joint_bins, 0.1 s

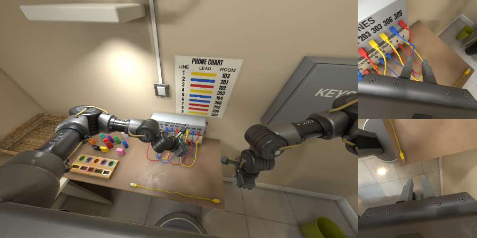R joints 92 31 -118 137 -70 -19 105, 342 -225 986, 1 0 -100, 100 -5 1, 22. L joints 71 26 -101 113 -33 -41 93, 494 8 978, 42 -52 -75, -83 -55 -8, 24. Torso joints 874. Base. Camera 130 10 1571, 69 9 -72, 12 -99 0

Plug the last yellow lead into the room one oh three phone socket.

124 124 126 130 127 123 134 52 135 130 124 135 111 134 136 55 128 128 128 128
